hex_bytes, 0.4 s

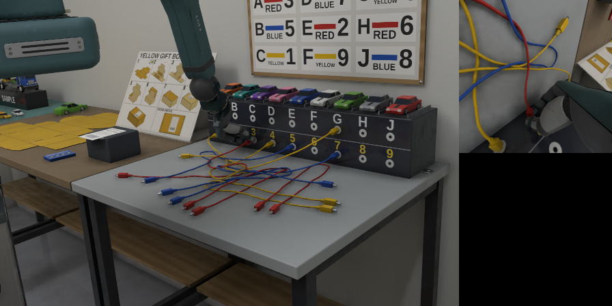R 31 372 1385, 82 52 22, -52 52 68, 0, tips 16 37 123, 16 59 125, 7 45 63. Base. Camera 407, -2 28 96, 100 7 0

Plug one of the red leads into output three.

7E37FA8207FD7F77D6FF180E8397ED8047D37EB800800800800800800
